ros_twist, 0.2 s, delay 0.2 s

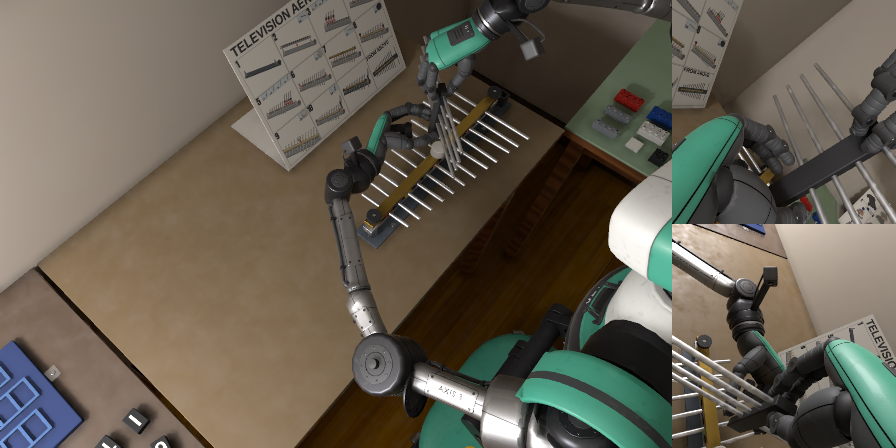R 537 -135 1089, 0 -1 -100, 65 76 -1, 7, tips 15 36 124, 24 58 125, 6 58 125, -10 42 56, -22 41 51. L 545 -129 996, -63 -77 1, -77 63 0, 35, tips 14 -22 124, 23 -72 125, 6 -72 125, -10 -40 65, -22 -39 59. Base. Camera 232 502 1835, 32 -37 -87, -75 -66 0

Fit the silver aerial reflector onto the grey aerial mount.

right_twist: {linear: {x: 0.000, y: 0.000, z: 0.000}, angular: {x: 0.00, y: 0.00, z: 0.00}}
right_gripper: {position: 0.000}
right_thumb: {thumb_x: 0.000, thumb_y: 0.000, thumb_z: 0.000}
right_index: {index_x: 0.000, index_y: 0.000, index_z: 0.000}
right_middle: {middle_x: 0.000, middle_y: 0.000, middle_z: 0.000}
right_ring: {ring_x: 0.000, ring_y: 0.000, ring_z: 0.000}
right_little: {little_x: 0.000, little_y: 0.000, little_z: 0.000}
left_twist: {linear: {x: 0.027, y: 0.032, z: 0.000}, angular: {x: 0.00, y: 0.00, z: 0.00}}
left_gripper: {position: 0.036}
left_thumb: {thumb_x: 0.000, thumb_y: 0.000, thumb_z: 0.000}
left_index: {index_x: 0.000, index_y: 0.000, index_z: 0.000}
left_middle: {middle_x: 0.000, middle_y: 0.000, middle_z: 0.000}
left_ring: {ring_x: 0.000, ring_y: 0.000, ring_z: 0.000}
left_little: {little_x: 0.000, little_y: 0.000, little_z: 0.000}
cmd_vel: {linear: {x: 0.000, y: 0.000}, angular: {z: 0.00}}
